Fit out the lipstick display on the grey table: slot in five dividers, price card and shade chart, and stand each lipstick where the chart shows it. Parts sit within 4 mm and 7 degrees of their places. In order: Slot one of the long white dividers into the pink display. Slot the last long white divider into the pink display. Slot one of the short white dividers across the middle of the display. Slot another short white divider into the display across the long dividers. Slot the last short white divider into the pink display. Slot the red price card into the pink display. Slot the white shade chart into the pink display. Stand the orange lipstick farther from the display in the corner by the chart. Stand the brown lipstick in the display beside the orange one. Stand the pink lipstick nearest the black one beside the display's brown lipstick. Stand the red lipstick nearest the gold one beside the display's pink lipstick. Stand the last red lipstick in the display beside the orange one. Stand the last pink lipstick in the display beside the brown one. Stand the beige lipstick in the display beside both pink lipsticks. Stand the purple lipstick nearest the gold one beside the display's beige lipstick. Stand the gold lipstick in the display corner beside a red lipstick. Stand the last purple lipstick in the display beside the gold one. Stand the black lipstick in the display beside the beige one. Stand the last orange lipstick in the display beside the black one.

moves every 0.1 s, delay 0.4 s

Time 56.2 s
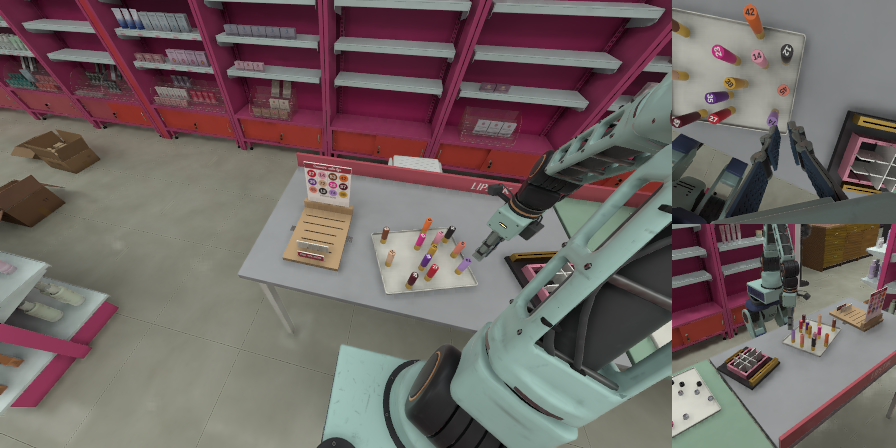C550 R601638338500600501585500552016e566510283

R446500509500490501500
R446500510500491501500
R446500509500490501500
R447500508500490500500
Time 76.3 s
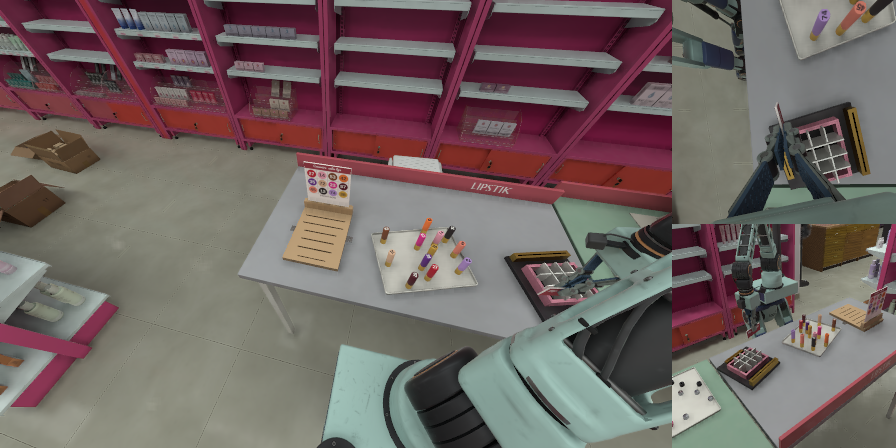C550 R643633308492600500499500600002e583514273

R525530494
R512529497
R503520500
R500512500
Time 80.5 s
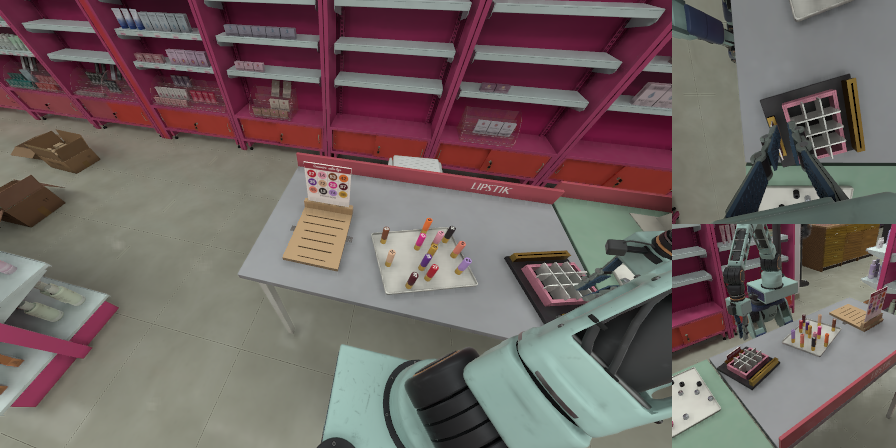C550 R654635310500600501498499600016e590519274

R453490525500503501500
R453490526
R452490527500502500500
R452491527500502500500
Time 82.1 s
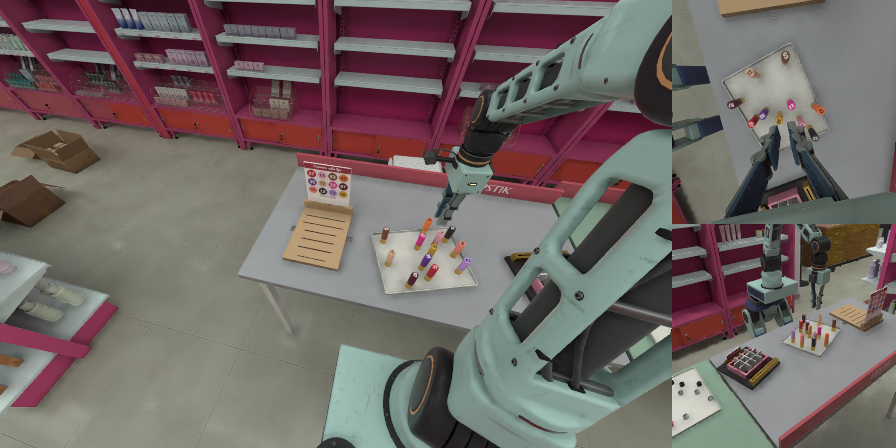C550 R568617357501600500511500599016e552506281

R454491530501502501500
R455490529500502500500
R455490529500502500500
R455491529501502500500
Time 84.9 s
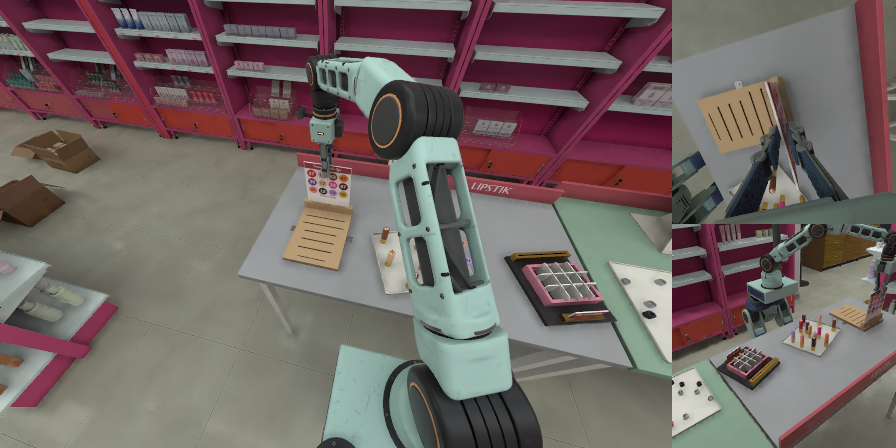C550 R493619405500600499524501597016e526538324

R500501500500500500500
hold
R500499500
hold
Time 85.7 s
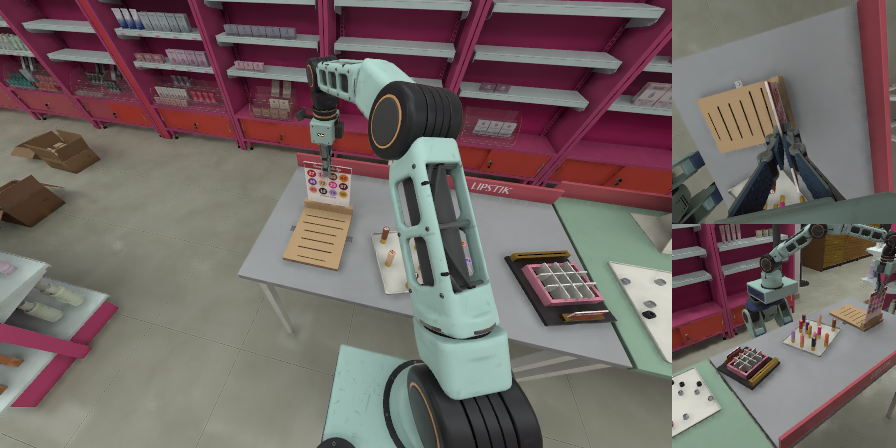C550 R493619405500600499524501597002e526539324

R500467500
R503462499
R509459497
R524463493500499500500
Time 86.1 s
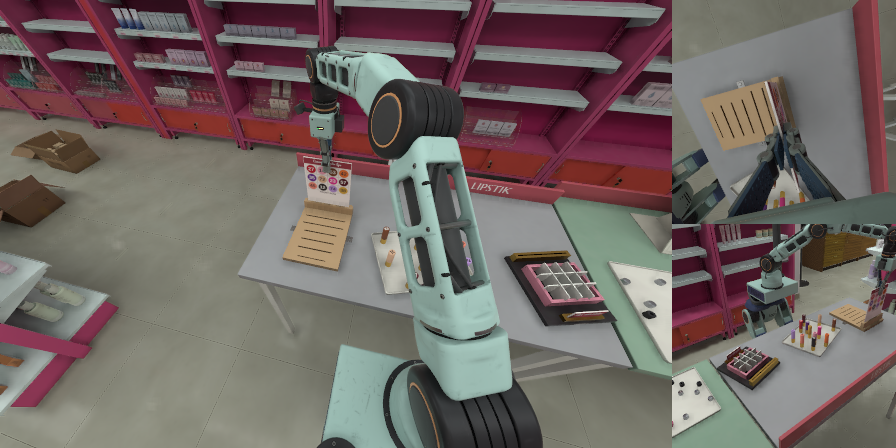C550 R493611405500600499524501597002e526538324

R539472488500498501500
R549484485500498501500
R551494484500498500500
R552499483499497500500
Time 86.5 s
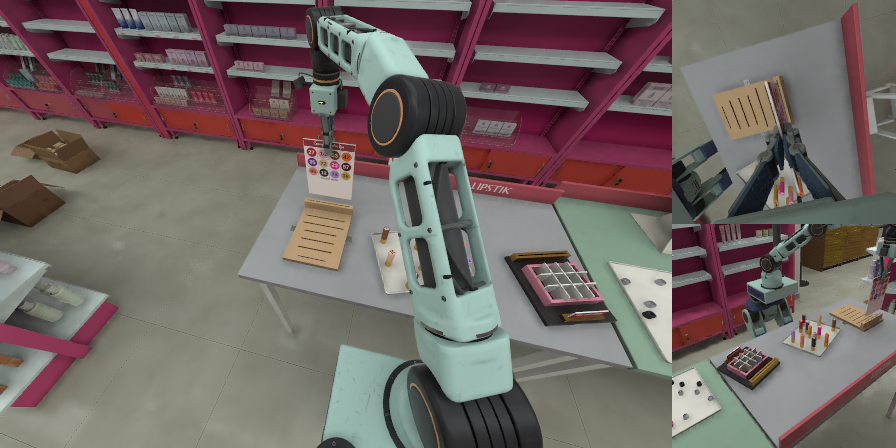C550 R498595404500600499523501597002e527534321

R553499483499497500500
R554500483500498500500
R552500484500498500500
R551499484500498500500
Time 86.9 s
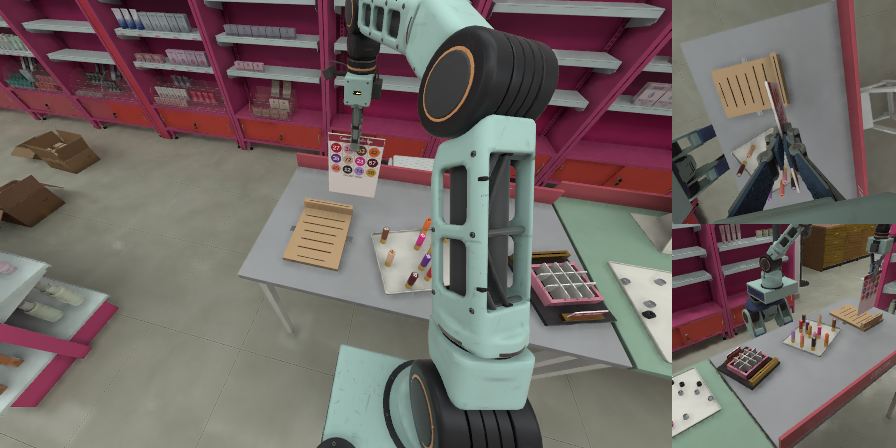C550 R520591397499600500519501598002e540522311

R552500484500497500500
R552500483
R553500483499498499500
R553499483499497500500
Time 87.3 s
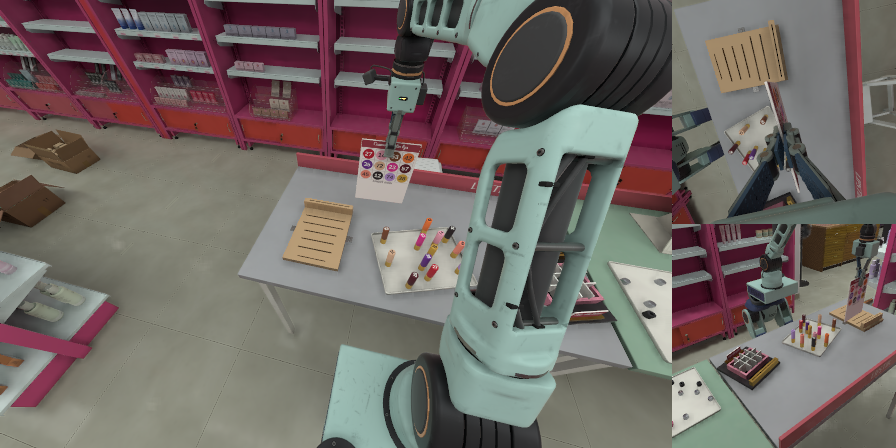C550 R543591389498600500516500599002e549516301

R552499484500497500500
R552500484500498500500
R552500483500498500500
R553500483500498499500
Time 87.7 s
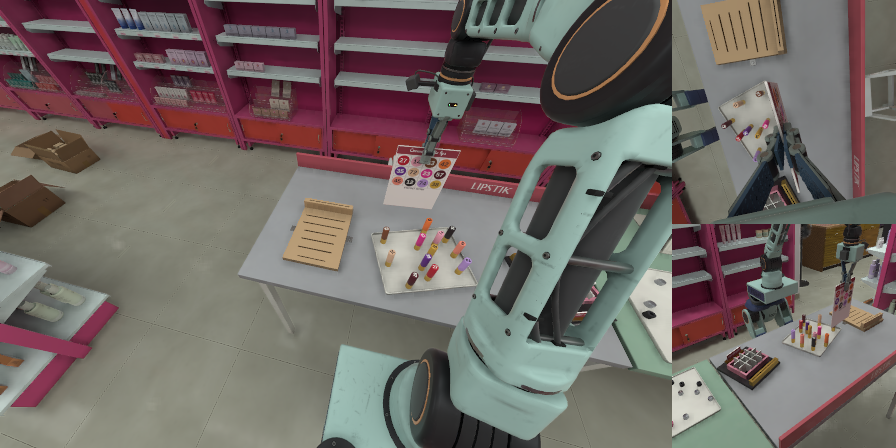C550 R566591382497600500512501599002e556513295

R552500484500498499500
R552500484500497500500
R553500484500497500500
R552500483500498500500
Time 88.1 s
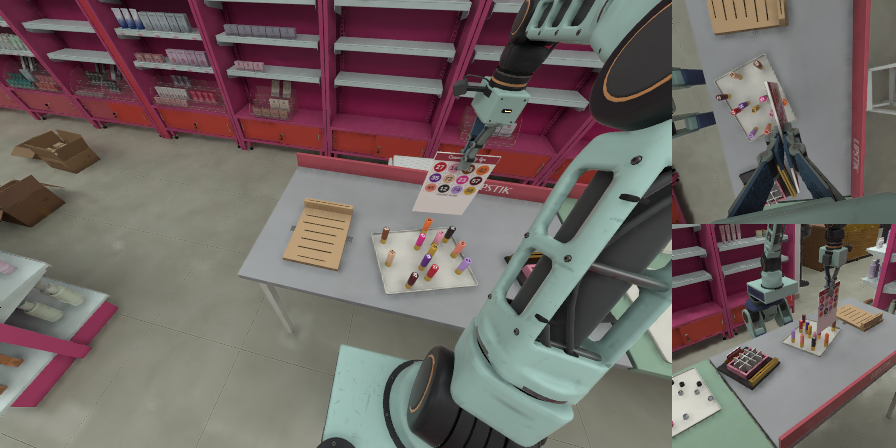C550 R587591375497600500509500600002e562513292

R552500483500498500500
R552500483500498500500
R552500484500497500500
R553500484500497499500
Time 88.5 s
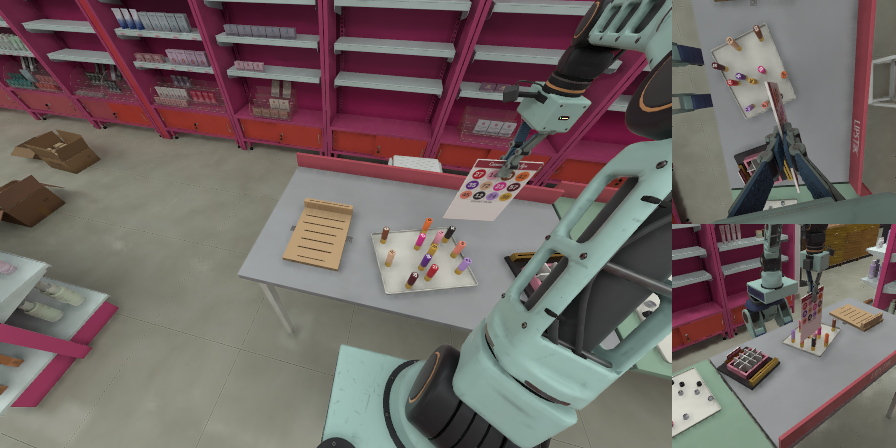C550 R613591367496600500504500600002e572516290

R551500484500498499500
R552500483500498500500
R552502483500498500500
R552507484500497500500
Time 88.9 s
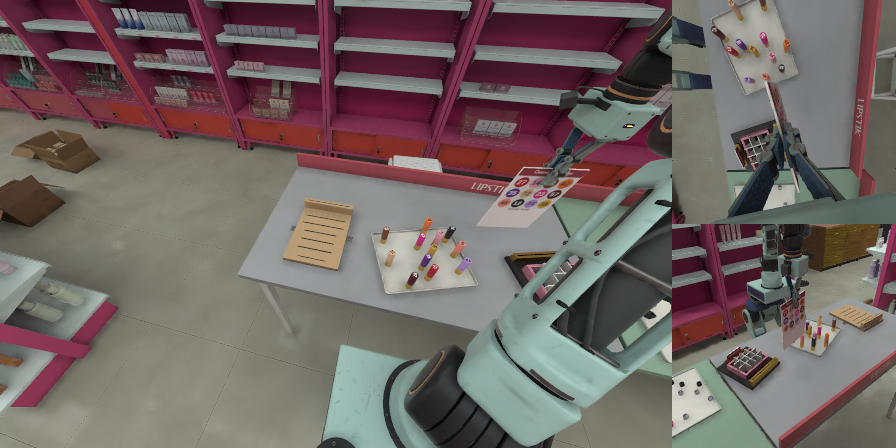C550 R633591361496600500501500600002e580520291

R547512486
R534520490500499499500
R521524494500499499500
R509519498
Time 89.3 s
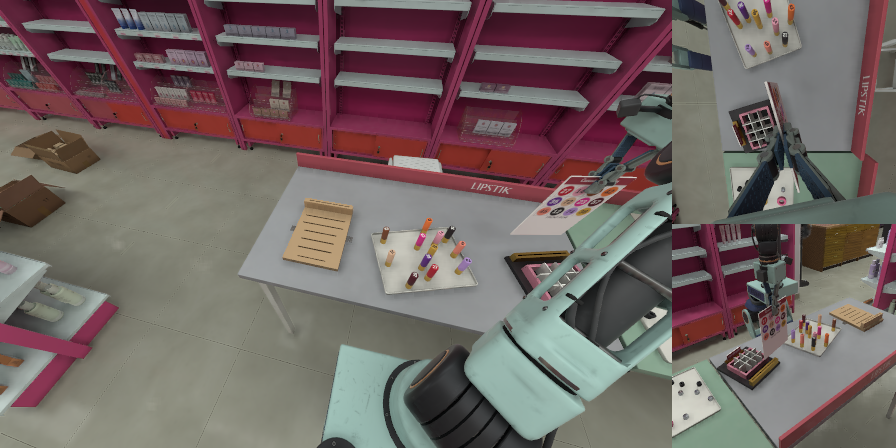C550 R656591353495600500497500600002e593531293

R502512499
R500505500
hold
hold
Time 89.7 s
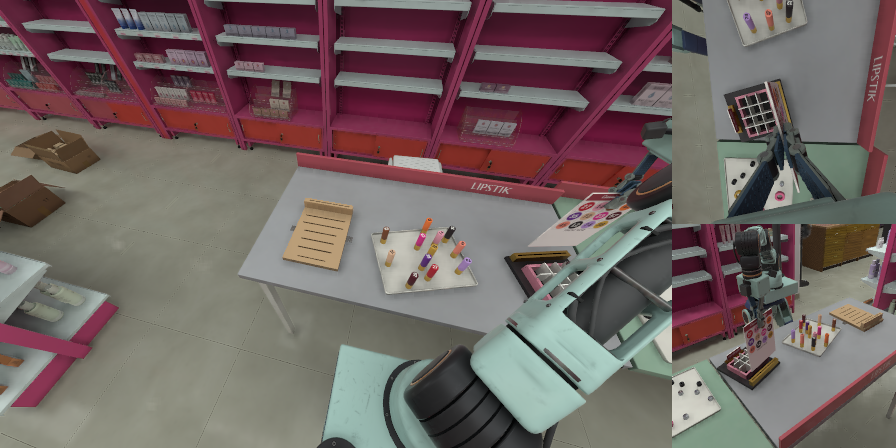C550 R669601349495600500495499600002e604545295

hold
R499508500
R498516501
R499516501
R500512500
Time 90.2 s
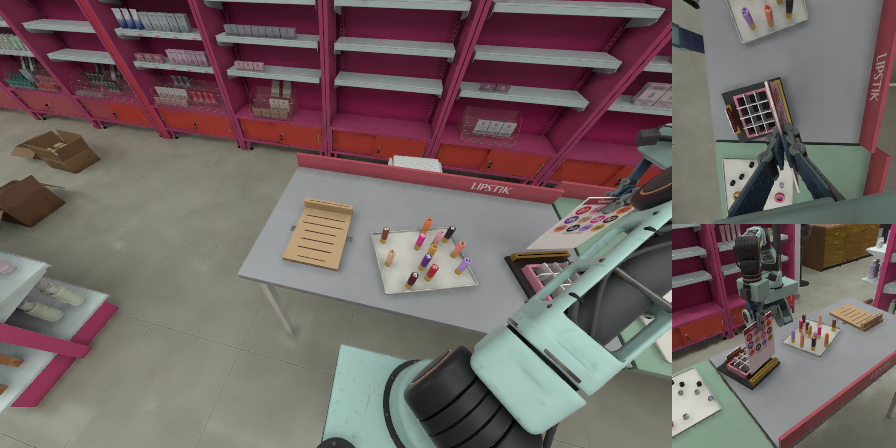C550 R669602349496600500495499600002e604544295

R500508498
R499504498
R499502502
R500501505
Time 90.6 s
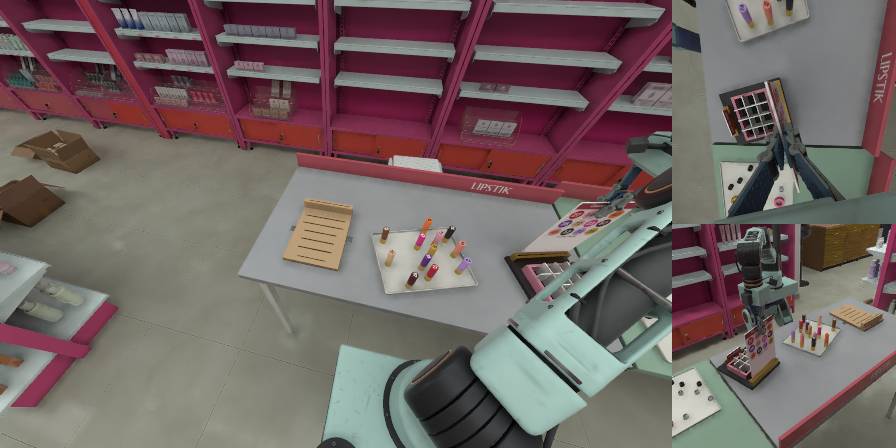C550 R669608349496600500495499600002e603543294

R500501500
R500502495
R500501498
R500500505
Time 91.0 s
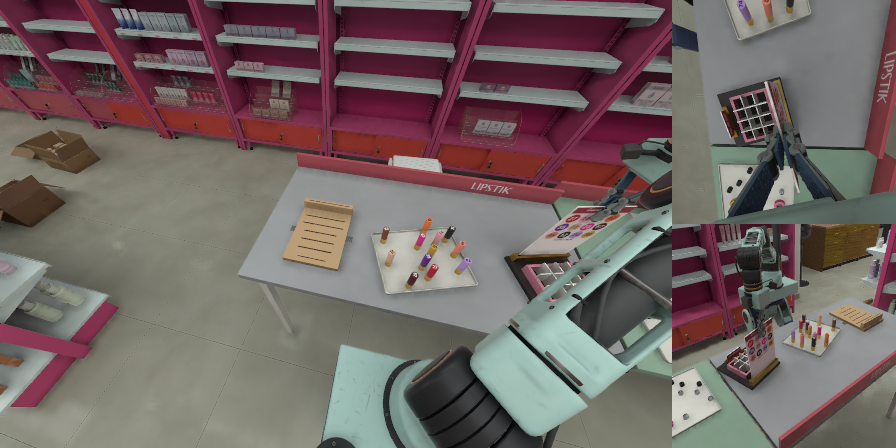C550 R668610349496600501495499600002e603542294

R500501503
R501501497
R502501496
R502502500
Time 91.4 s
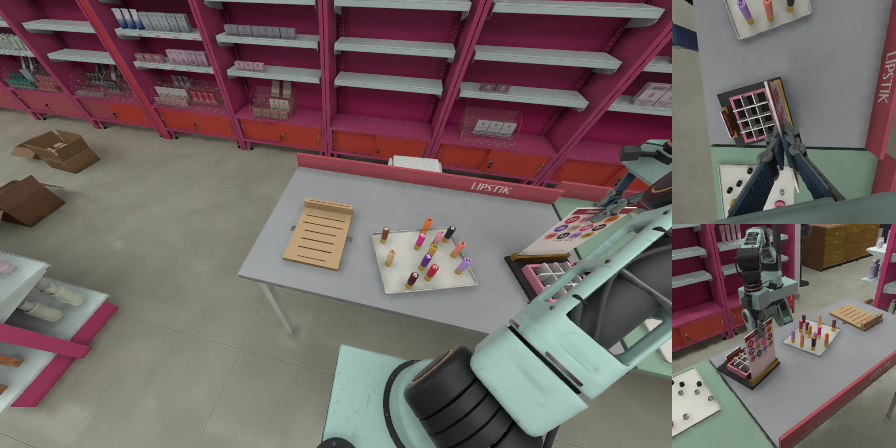C550 R669610349496600501495499600002e603542293

hold
hold
hold
R497501501501500498500
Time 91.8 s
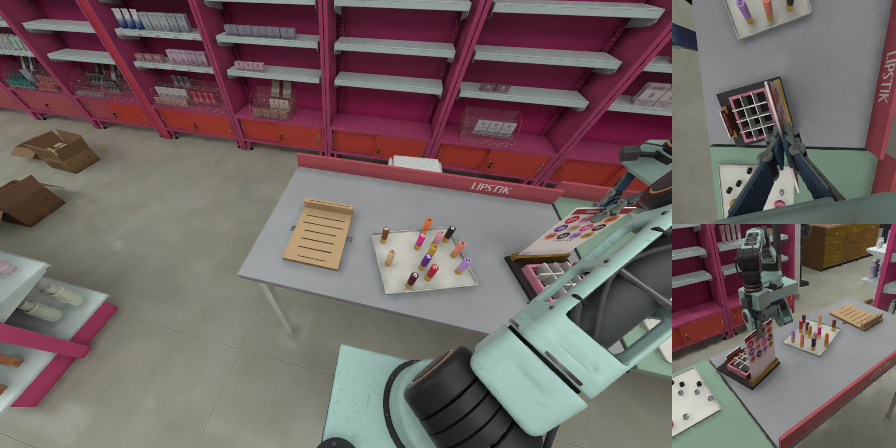C550 R669611349496600501495499600002e603542293

R494503501501500496500
R494506501501500497500
R497510501501500499500
R499513502
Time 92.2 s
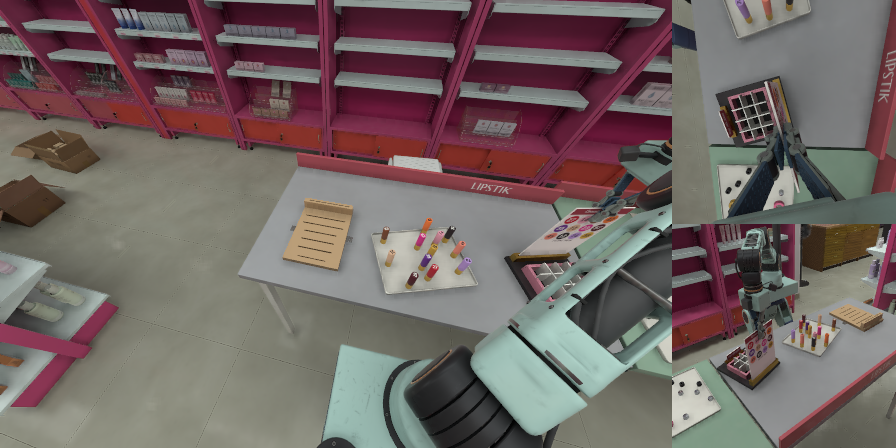C550 R669611349496600500495499600002e604543294

R500510501
R499505501
R500503501
hold
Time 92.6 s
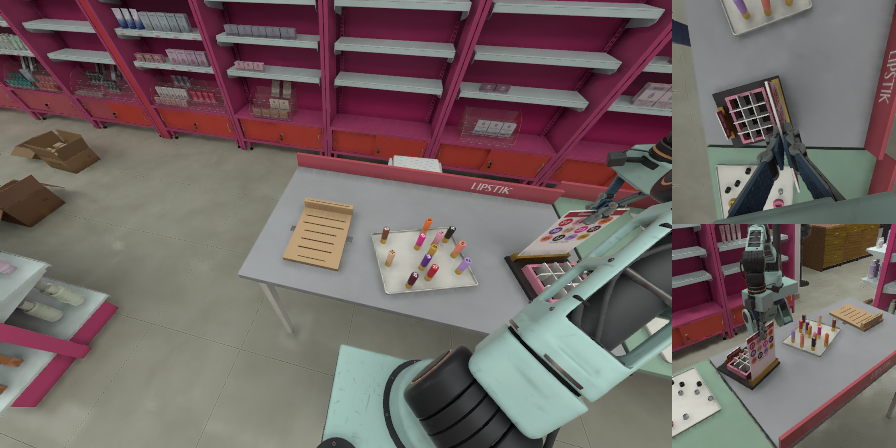C550 R667615349500600501495499600002e600538292

hold
R500503501501500500510
hold
hold
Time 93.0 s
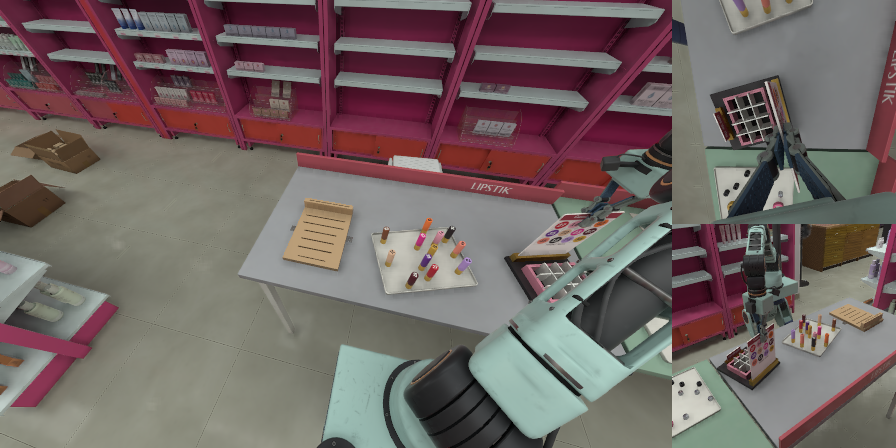C550 R667617350500600501495499600002e601538292

hold
hold
hold
R500489500500500500515
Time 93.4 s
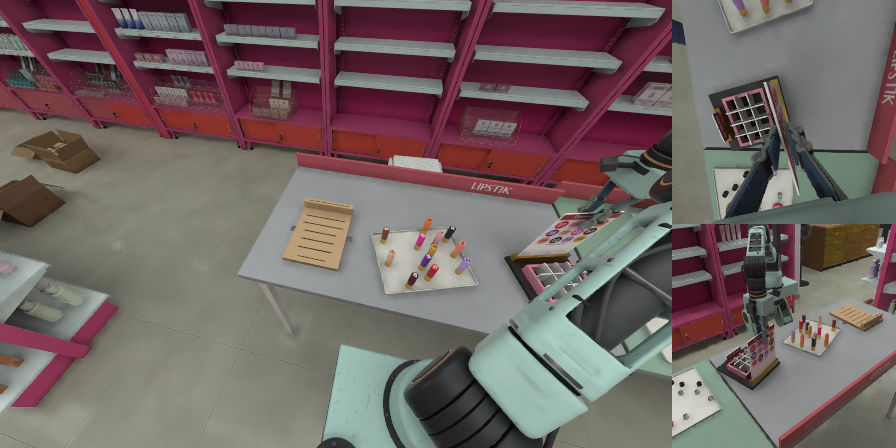C550 R667617350500600501495499600016e601538292

R499477500
R497464501
R492458502
R476468508
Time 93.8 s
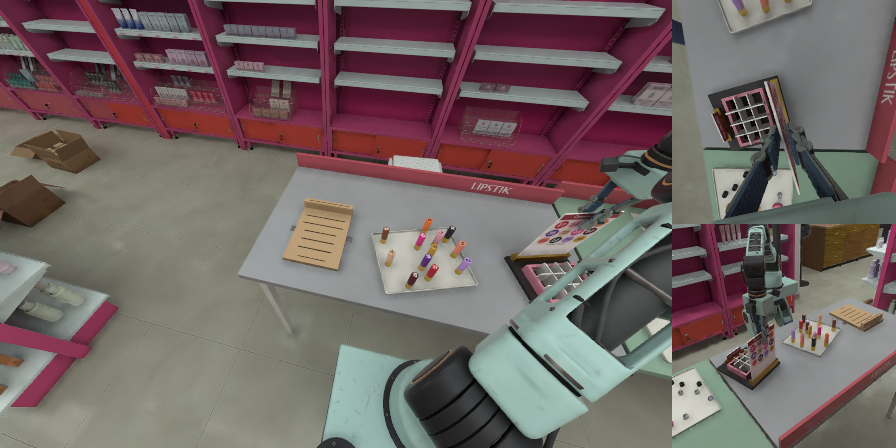C550 R667616350500600502495498600016e600537292

R458486513
R449496516
R448499516
R449500516
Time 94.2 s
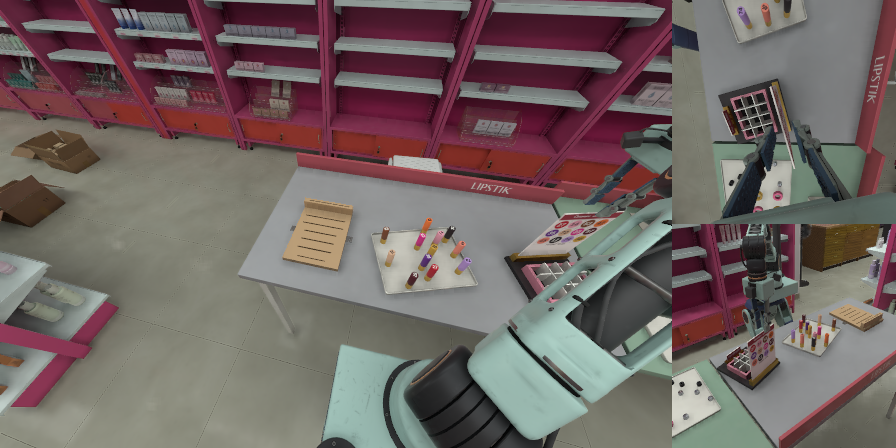C550 R662600351500600502495498600031e596533292

R448500516
R447500516
R448500517
R448501517
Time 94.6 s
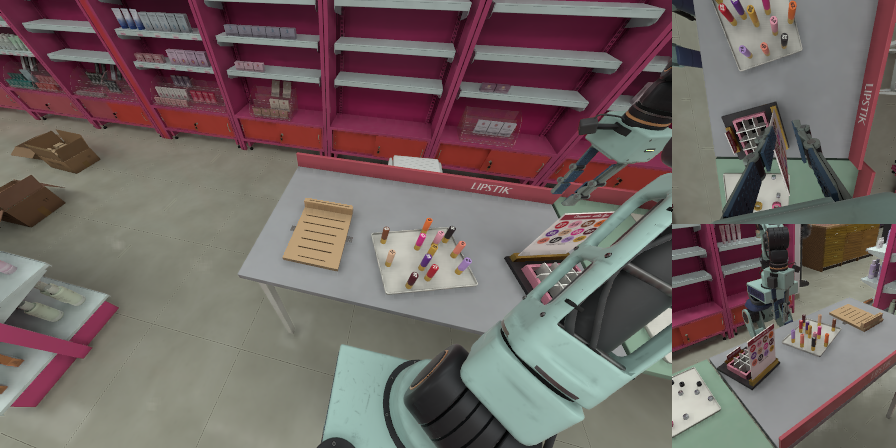C550 R642599358500600502495499600031e586524290

R448504516499500501500
R448509516
R451514516
R455522515
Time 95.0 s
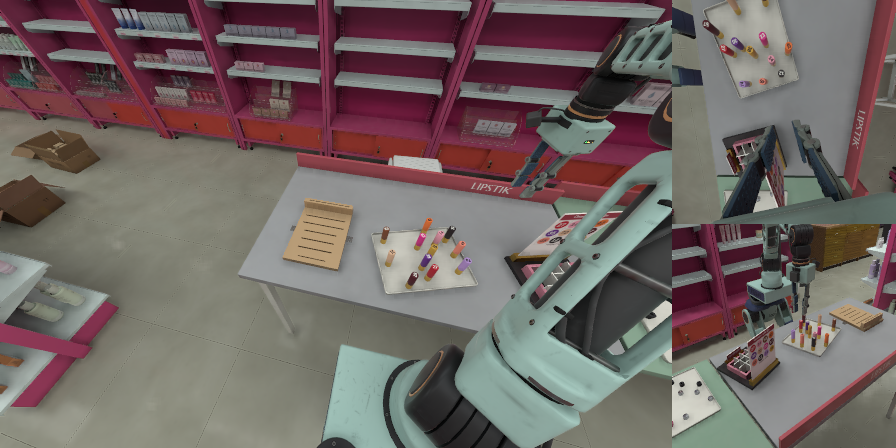C550 R617600366501600501495499600031e573516289

R458530514
R465538511
R473544508
R481549506
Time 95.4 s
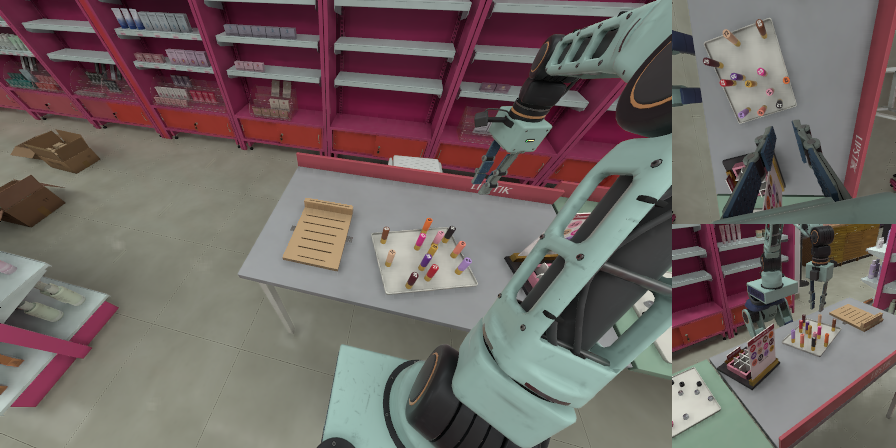C550 R597604372500600500495500600031e567514291

R487550504
R493544502
R497534501
R500522500
